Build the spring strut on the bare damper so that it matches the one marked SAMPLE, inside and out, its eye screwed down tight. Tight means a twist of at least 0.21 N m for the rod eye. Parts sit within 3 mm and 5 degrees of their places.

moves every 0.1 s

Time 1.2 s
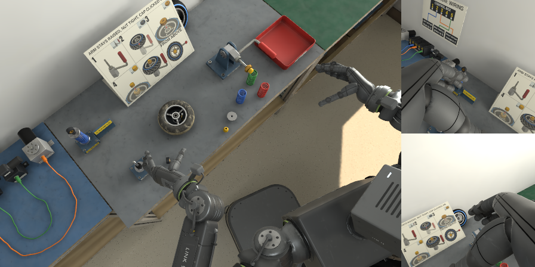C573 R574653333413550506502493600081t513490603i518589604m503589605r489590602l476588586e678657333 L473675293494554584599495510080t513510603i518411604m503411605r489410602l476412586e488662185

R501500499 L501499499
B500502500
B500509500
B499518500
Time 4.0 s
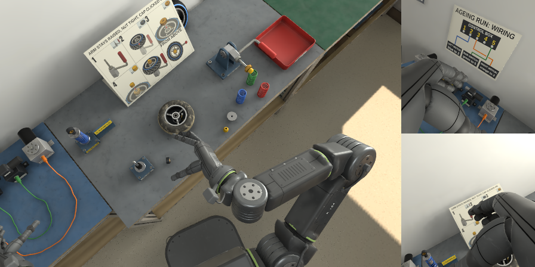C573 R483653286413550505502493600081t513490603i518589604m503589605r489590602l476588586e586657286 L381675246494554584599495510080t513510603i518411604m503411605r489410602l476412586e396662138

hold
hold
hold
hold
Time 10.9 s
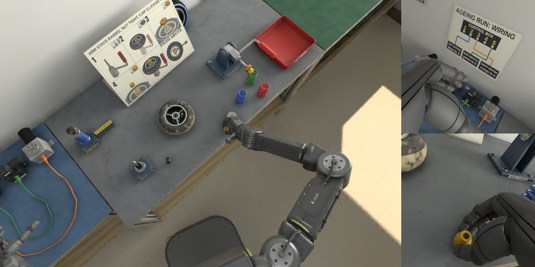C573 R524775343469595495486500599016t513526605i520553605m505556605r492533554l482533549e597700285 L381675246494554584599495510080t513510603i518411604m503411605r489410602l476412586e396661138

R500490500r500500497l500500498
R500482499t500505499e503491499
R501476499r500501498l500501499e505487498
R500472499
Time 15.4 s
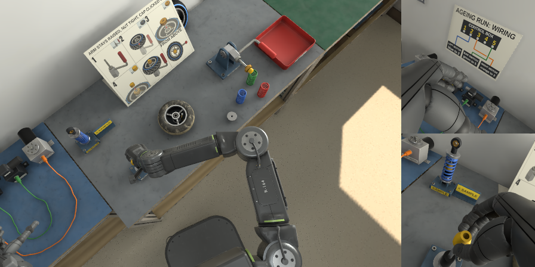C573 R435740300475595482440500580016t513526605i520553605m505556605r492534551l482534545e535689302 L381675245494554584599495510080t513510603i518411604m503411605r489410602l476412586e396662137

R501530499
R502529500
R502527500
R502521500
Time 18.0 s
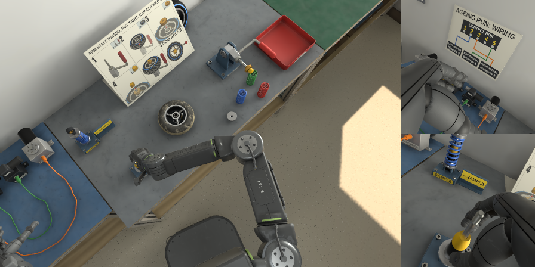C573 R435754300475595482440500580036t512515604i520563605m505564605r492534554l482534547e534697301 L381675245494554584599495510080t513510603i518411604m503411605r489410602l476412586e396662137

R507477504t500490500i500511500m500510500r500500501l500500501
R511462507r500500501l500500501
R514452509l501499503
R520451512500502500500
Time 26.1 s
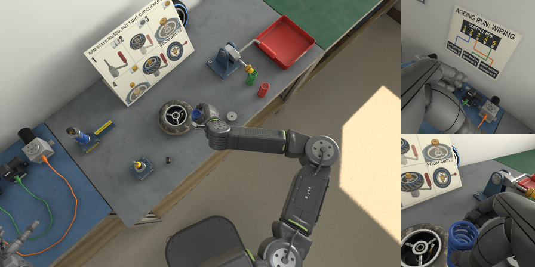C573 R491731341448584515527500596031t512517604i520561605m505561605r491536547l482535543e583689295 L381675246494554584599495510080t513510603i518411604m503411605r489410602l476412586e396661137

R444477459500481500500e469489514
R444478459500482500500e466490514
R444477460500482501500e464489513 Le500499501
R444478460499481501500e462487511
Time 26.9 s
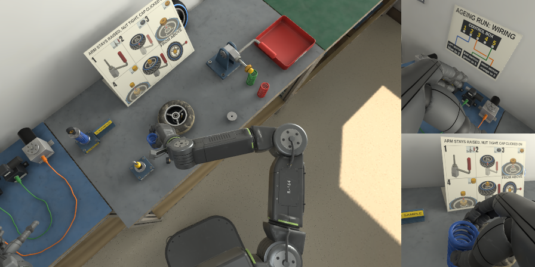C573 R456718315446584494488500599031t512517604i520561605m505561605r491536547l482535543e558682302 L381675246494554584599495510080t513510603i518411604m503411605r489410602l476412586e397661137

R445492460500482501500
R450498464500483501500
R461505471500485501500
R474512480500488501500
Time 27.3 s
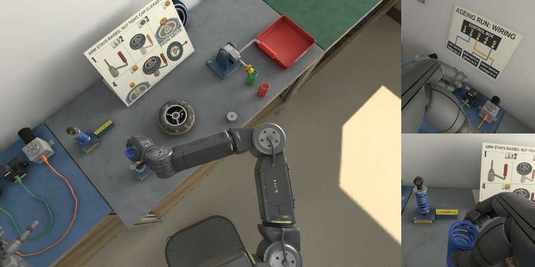C573 R438718302449584482467500594031t512517604i520561605m505561605r491536547l482535543e544681303 L381675245494554584599495510080t513510603i518411604m503411605r489410602l476412586e397661137

R486514489500492501500
hold
hold
hold
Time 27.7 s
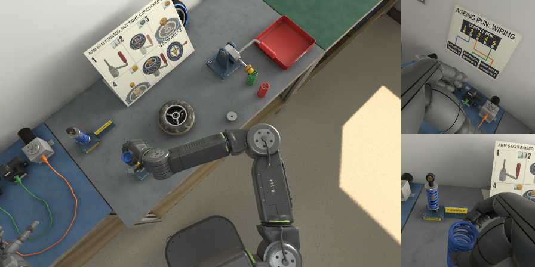C573 R435721300449584480462500593031t512517604i520561605m505561605r491536547l482535543e541684303 L381675246494554584599495510080t513510603i518411604m503411605r489410602l476412586e397661137

hold
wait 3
R503499500
hold
hold
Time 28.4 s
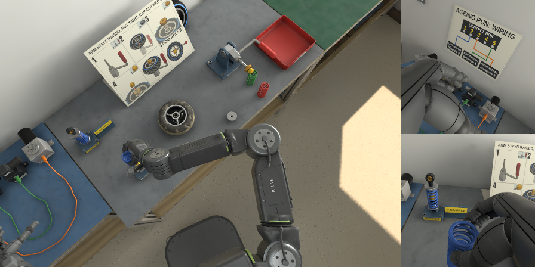C573 R436721300449584480463500593031t512517604i520561605m505561605r491536547l482535543e541684303 L381675246494554584599495510080t513510603i518411604m503411605r489410602l476412586e397661137

hold
hold
R502505499
R502512500
R502522500
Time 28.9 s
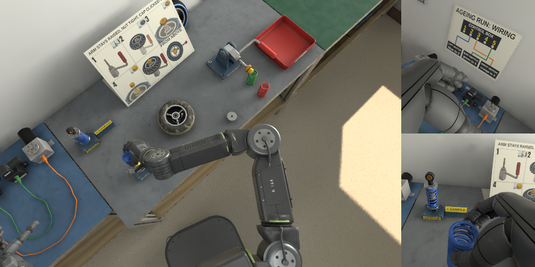C573 R436722300449584480463500593031t512517604i520561605m505561605r491536547l482535543e541685303 L381675245494554584599495510080t513510603i518411604m503411605r489410602l476412586e397661137

R502529500
R502534499
R502536499
R501537499
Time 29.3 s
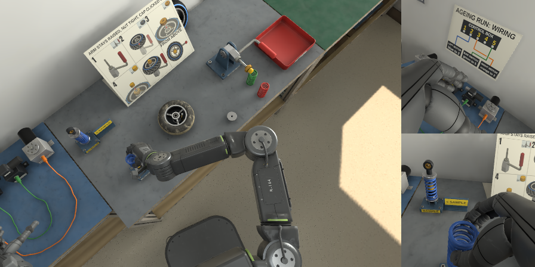C573 R436733300449584480463500593031t512517604i520561605m505561605r491536547l482535543e541691303 L381675246494554584599495510080t513510603i518411604m503411605r489410602l476412586e397661137

R501537499
R502535499
R502532499
R502526499
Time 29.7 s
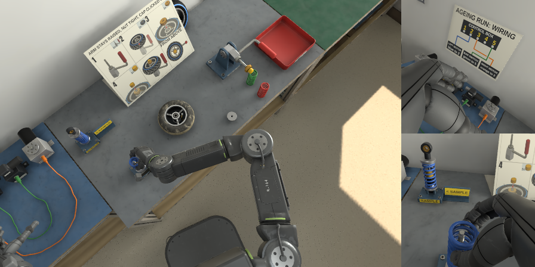C573 R436745300449584480463500593031t512517604i520561605m505561605r491536547l482535543e541698302 L381675246494554584599495510080t513510603i518411604m503411605r489410602l476412586e397661137

R501519499
R501511499
hold
hold
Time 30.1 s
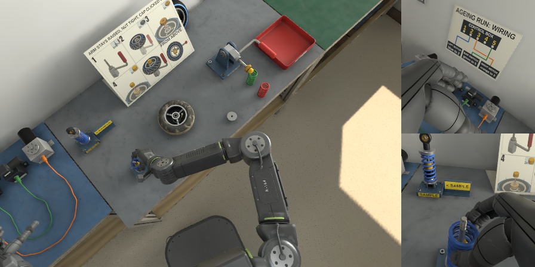C573 R436750300449584480463500593031t512517604i520561605m505561605r491536547l482535543e541702302 L381675246494554584599495510080t513510603i518411604m503411605r489410602l476412586e397661137

hold
Rt501514497i499493499m501494498
Rt500505499i500498499m500498499
R501498500t500499500i500501500m500501500
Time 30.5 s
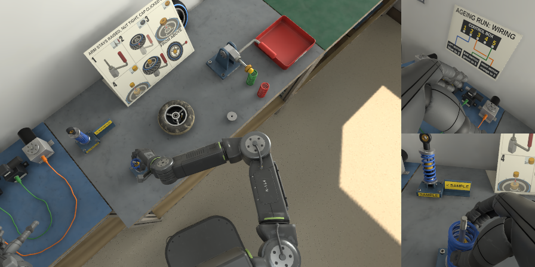C573 R436750300449584480463500593032t512516604i520561605m505561605r491536547l482535543e541702302 L381675245494554584599495510080t513510603i518411604m503411605r489410602l476412586e397661137

Rt500499500i500501500m499501500
Rt500498500i500502500m500502500
Rt500498500i500502500m500502500
Rt500495500i500506500m500506500r500500501l500500501
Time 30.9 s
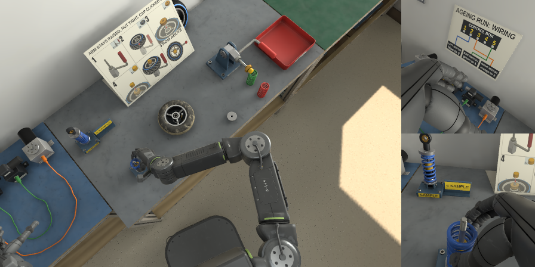C573 R436750300449584480463500593037t512514604i520564605m505564605r491536547l482535543e540701302 L381675245494554584599495510080t513510603i518411604m503411605r489410602l476412586e397661137

Rt500491500i500509500m500509500r500499504l501498502
Rr500499503l500498504
Rr500499506l500499503
Rt501501500i500499500m501500500r500499504l500500502
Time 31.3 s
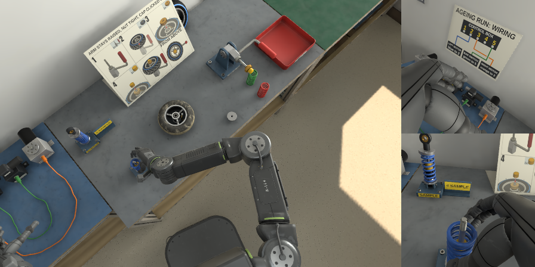C573 R436750300449584480463500593053t512506604i520572605m505572605r491534551l482533546e541701302 L381675245494554584599495510080t513510603i518411604m503411605r489410602l476412586e397661137

R506493501t501498500i500503500m500503500r500499504l501500501e505491502
R512482503m500503500r500500502l501500501e511485503
R520469507m500503500l500500501
R526460509r500500501l500500501
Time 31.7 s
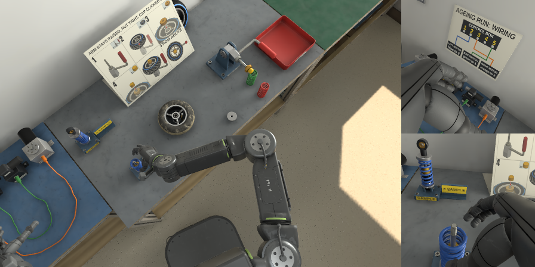C573 R439744302449584480463500593057t513505604i520575605m505574605r491534555l482533548e543698302 L381675246494554584599495510080t513510603i518411604m503411605r489410602l476412586e397661137

R534462513500501499500l500500501
R542470518500503498500l500500501
R551484524500505496500l500500501
R557497529500508495500l500500501
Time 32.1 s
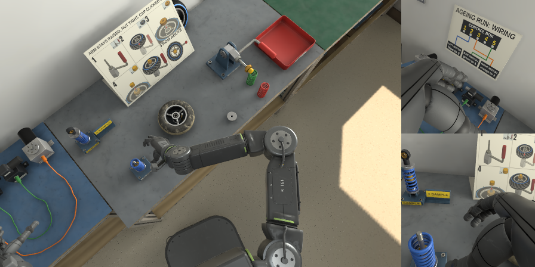C573 R450735307450585482465500594058t513504604i520575605m505574605r492534556l482533549e556691303 L381675245494554584599495510080t513510603i518411604m503411605r489410602l476412586e397661137

R561506531500509494500l501500501
R563511533500510493500e547494489
R563512533500510493500
R562512532500510493500
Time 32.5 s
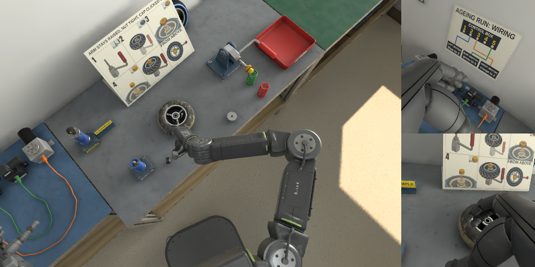C573 R472738319455588487477502597058t513504604i520575605m505574605r492534556l482533549e571689300 L381675246494554584599495510080t513510603i518411604m503411605r489410602l476412586e397661137

R562512532500510493500
R562511532500510493500
R562511532501510493500
R562512532501510493500
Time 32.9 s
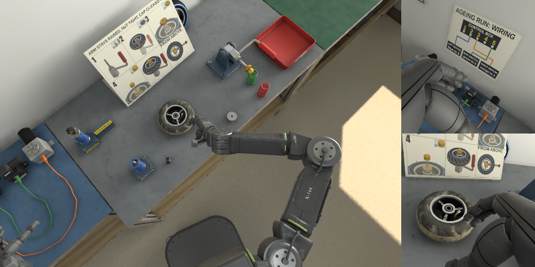C573 R492742330460591493488503599058t513504604i520575605m505574605r492534556l482533549e585689294 L381675246494554584599495510080t513510603i518411604m503411605r489410602l476412586e397661137

R562512532501511493500
R562512532500511493500e526498483
R562511532500511493500
R562511532501510493500
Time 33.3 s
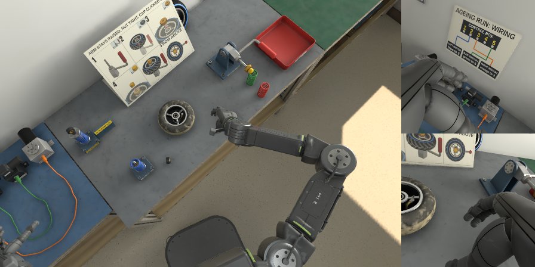C573 R512746341467594497500503600058t513504604i520575605m505574605r492534556l482533549e594689288 L381675246494554584599495510080t513510603i518411604m503411605r489410602l476412586e396661137

R561512532501510493500
R560515532501510493500
R554522531501511493500
R546532528501512493500
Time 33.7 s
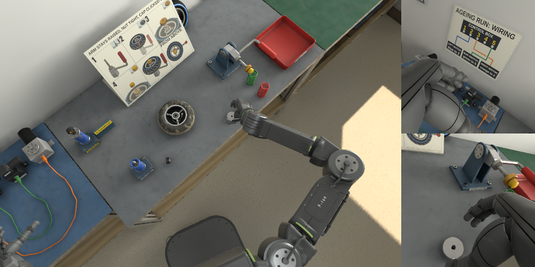C573 R531752353473596501512502599058t513504604i520575605m505574605r492534556l482533550e599690284 L381675246494554584599495510080t513510603i518411604m503411605r489410602l476412586e396661137

R531537521501511493500
R515536512501509494500
R503526505
R499514501501503498500
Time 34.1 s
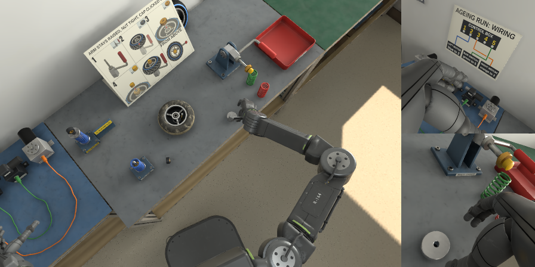C573 R537763357479598504521500598058t513504604i520575605m505574605r492534556l482533550e596693286 L381675246494554584599495510080t513510603i518411604m503411605r489410602l476412586e396661138

hold
hold
hold
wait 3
R499499499
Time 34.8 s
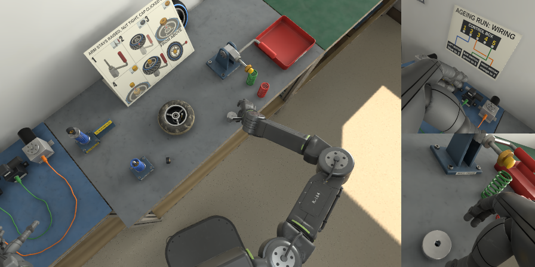C573 R537764357480598504522500598058t513504604i520575605m505574605r492534556l482533550e596694287 L381675246494554584599495510080t513510603i518411604m503411605r489410602l476412586e396661137

R498499499
hold
hold
hold
R500501499
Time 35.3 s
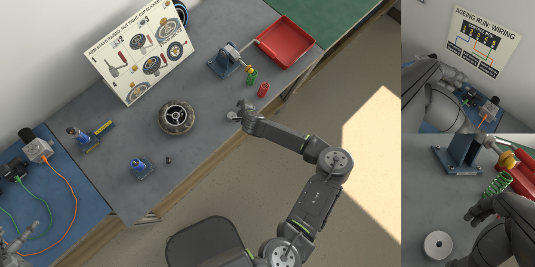C573 R536764357480598504522500598058t513504604i520575605m505574605r492534556l482533550e595694287 L381675246494554584599495510080t513510603i518411604m503411605r489410602l476412586e396661137

R496509499e494499505
R491518500e489504508
R489524501e484508511
R489525502t500503500i500496500m500497500
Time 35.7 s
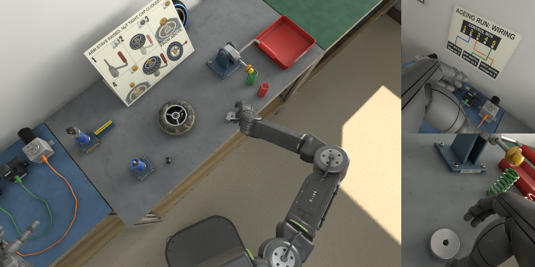C573 R534768357480598504521500598058t513504604i520575605m505574605r492534556l482533550e593695289 L381675246494554584599495510080t513510603i518411604m503411605r489410602l476412586e396662138

R491522501t500505500i500494500m500495500
R493519500t500505500m500495500
R496512500t500505500i500495500m500495500
Rt500505500i500495500m500495500
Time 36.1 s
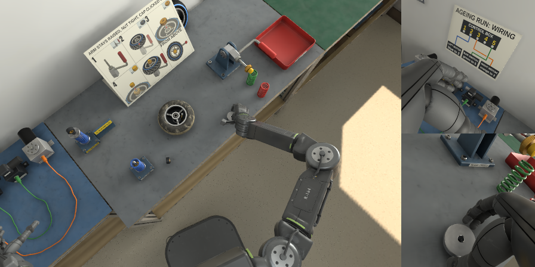C573 R531775358480598504521500598047t513509604i520569605m505569605r492534556l482533550e589698291 L381675246494554584599495510080t513510603i518411604m503411605r489410602l476412586e397661137

Ri500495500m500495500
Rt500504500i500495500m500495500
Rt499500500i500495500m500495500
Ri499500500m501500500
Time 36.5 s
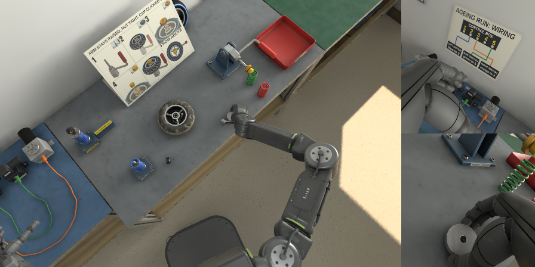C573 R531775358480598504521500598040t513511605i520563605m505564605r492534556l482533550e588698291 L381675246494554584599495510080t513510603i518411604m503411605r489410602l476412586e397661137

Rt500506500i500498500m500499500r500500499
Rt501514498i499497499m500497499r500500498l500500498
Rt502517497i500494499m499493498r500500497
Ri499493499
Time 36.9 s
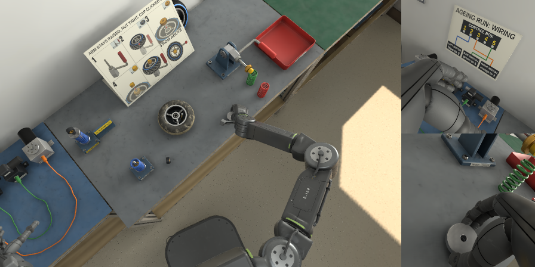C573 R531775358480598504522500598037t513514604i520565605m505564605r492534553l482533548e588698291 L381675246494554584599495510080t513510603i518411604m503411605r489410602l476412586e396661137

R500495499i499490499m500491498r500500498l501500498
R500490499t500514498r500500498
R500482499r500500498l501501498
R500475499t500515497r500500498l500500498
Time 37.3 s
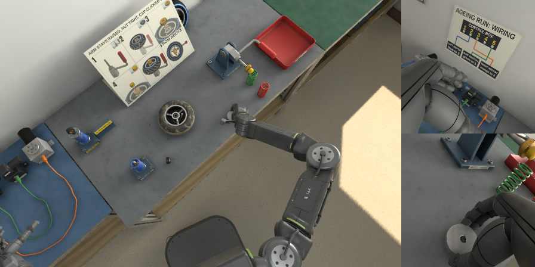C573 R531773358480598505522500598037t513513605i520563605m505563605r492533552l483533546e589697291 L381675246494554584599495510080t513510603i518411604m503411605r489410602l476412586e396661137

R501472499
R501474499t501517497i500493499m500493498r500500498l500500498
R501482499
R500490500
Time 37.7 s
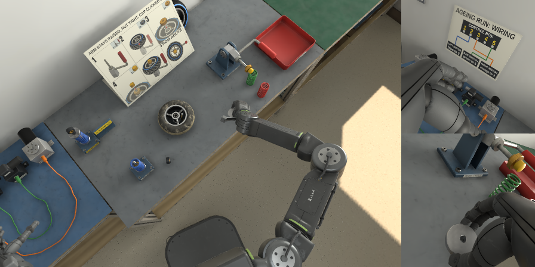C573 R531765358480598505522500598037t512513604i520563606m505563605r492533549l482533544e591694290 L381675246494554584599495510080t513510603i518411604m503411605r489410602l476412586e396661137

Rr500501498l500501499
hold
R500499499
hold
R495497495500499500500
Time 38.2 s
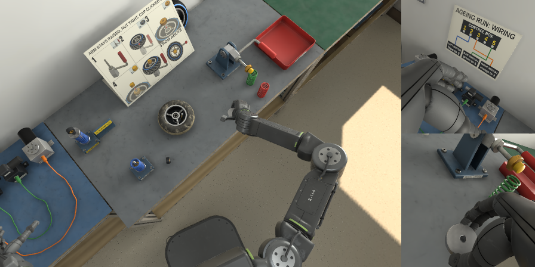C573 R531764358480598504521500598037t512513604i521563606m505563605r492534548l482534543e591694290 L381675246494554584599495510080t513510603i518411604m503411605r489410602l476412586e396661137

R485492490500496500500
R472486483500493500500
R459481476500490500500t502516497i498492498r500501499l500501500
R451478470500488500500e487493509
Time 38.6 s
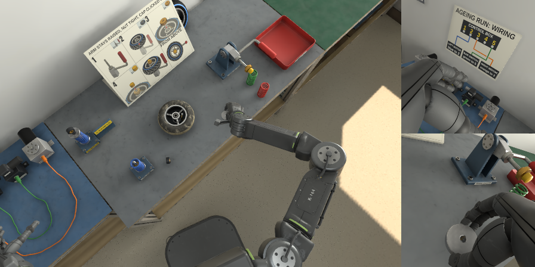C573 R522760353480598503514500599037t513513604i520563605m505563605r492535547l482535543e590693291 L381675246494554584599495510080t513510603i518411604m503411605r489410602l476412586e396661137

R446476468500486500500e484489511
R444475467500486500500
R444475466499486500500
R444474466499486501500
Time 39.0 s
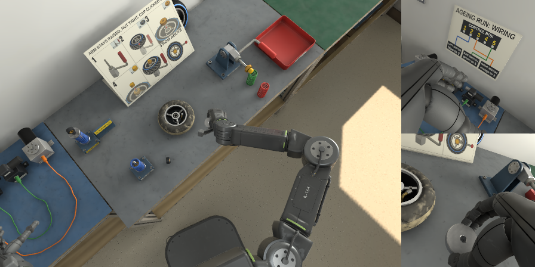C573 R506753343480598500500500600037t513513604i519563605m505563605r492535547l482535543e584690294 L381675246494554584599495510080t513510603i518411604m503411605r489410602l476412586e396662138

R444475466499485501500
R444474466500485501500
R443474466500485500500
R444475466500486500500
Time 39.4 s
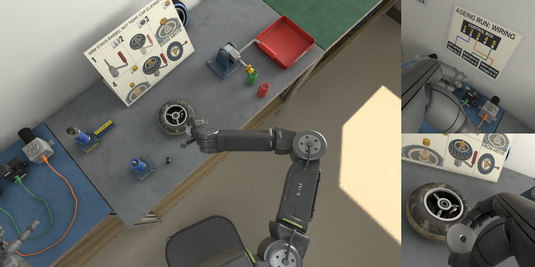C573 R485744331480598496482500598037t513513604i519563605m505563605r492535547l482535543e575688299 L381675246494554584599495510080t513510603i518411604m503411605r489410602l476412586e396662138

R444475466500486500500e458486512
R444475467500486500500
R444475466500485501500
R444476466500485501500
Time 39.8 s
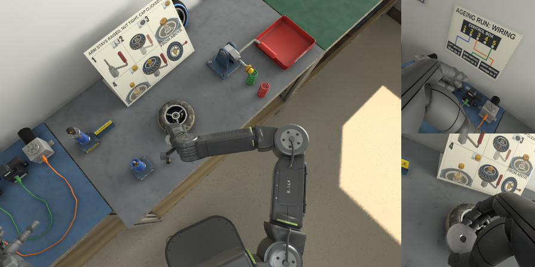C573 R467736320481598493467500594037t513513604i519563605m505563605r492535547l482535543e561683302 L381675246494554584599495510080t513510603i518411604m503411605r489410602l476412586e397661137

R443478465500485501500
R443482466500486500500
R442486465500486500500
R445493466500486501500t500516497i500492499r499501500
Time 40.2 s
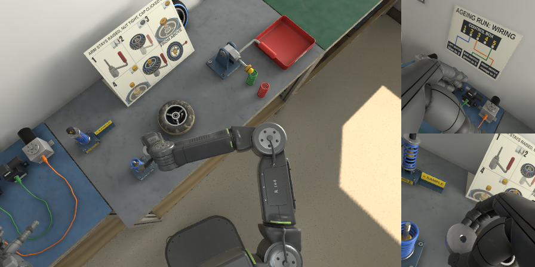C573 R448731308483598490452500588037t513513604i519563605m505563605r492535547l482535543e545680303 L381675246494554584599495510080t513510603i518411604m503411605r489410602l476412586e397661137

R450499469500487501500
R461506476500489501500
R475512484500491501500
R487513491500494501500
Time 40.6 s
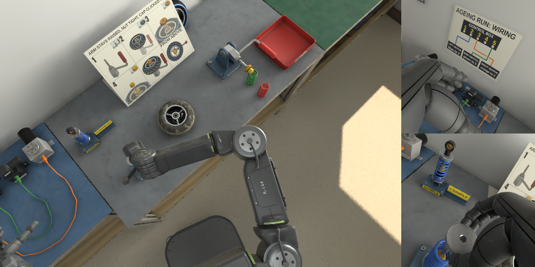C573 R435733300484598488441500581037t512513604i520563605m505563605r491536547l482535543e532681301 L381675245494554584599495510080t513510603i518411604m503411605r489410602l476412586e397661137

R496510496
hold
hold
hold
hold
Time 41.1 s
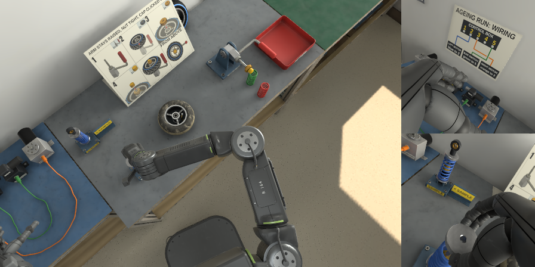C573 R435735300484598488440500580037t512513604i520563605m505563605r491536547l482535543e531683301 L381675245494554584599495510080t513510603i518411604m503411605r489410602l476412586e397661137

hold
hold
R503499500
hold
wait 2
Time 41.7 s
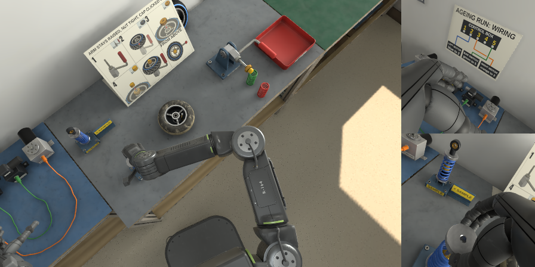C573 R435735300483598488440500580037t512513604i520563605m505563605r491536547l482535543e531683301 L381675245494554584599495510080t513510603i518411604m503411605r489410602l476412586e397661137

hold
R501503500
R501507500
R501510500
R501511500
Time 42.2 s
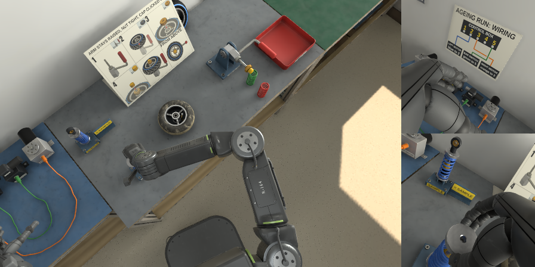C573 R435737300483598488440500580037t512513604i520563605m505563605r491536547l482535543e531684301 L381675245494554584599495510080t513510603i518411604m503411605r489410602l476412586e397661137

R501513500
R501516500
R501516499t502516497
R502514499
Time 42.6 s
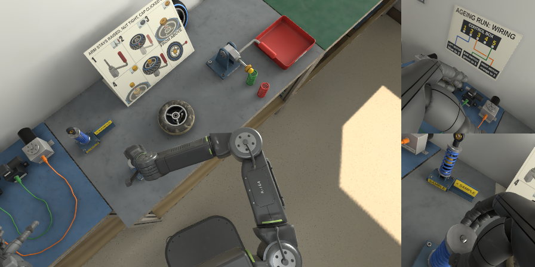C573 R435742300484598487440500580037t513513604i520563605m505563605r491536547l482535543e531687301 L381675245494554584599495510080t513510603i518411604m503411605r489410602l476412586e397661137

hold
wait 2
R501500500
hold
hold
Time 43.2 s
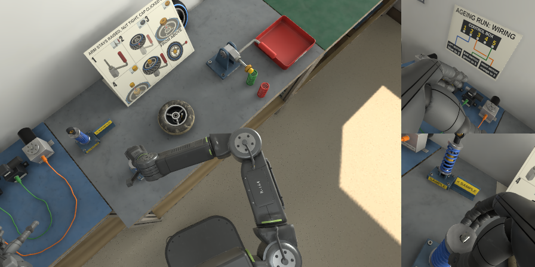C573 R435744300483598488440500580037t513513604i520563605m505563605r491536547l482535543e530688301 L381675245494554584599495510080t513510603i518411604m503411605r489410602l476412586e397661137

R501499499t501508499i499496499m500497499
R501498499t499500500i500500501m500499500
Rt500499500i500501500m500501500
Rt500499500i500502500m500502500
Rt500498500m500502500
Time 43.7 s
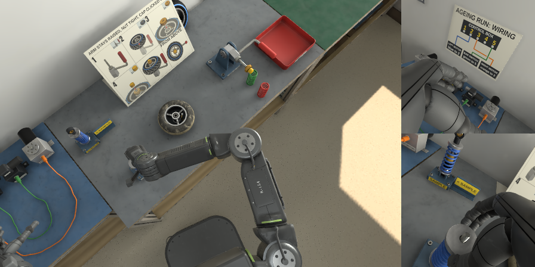C573 R435744300483598488440500580041t513511604i520565606m505564605r491536547l482535543e530688301 L381675246494554584599495510080t513510603i518411604m503411605r489410602l476412586e397661137

Rt500498500i500503500m500503500
Rt500492500i500508500m500508500r500500502l500498502
Rt500494500m500508500r500499503l500499502
Rt500496500r501497504l501498505
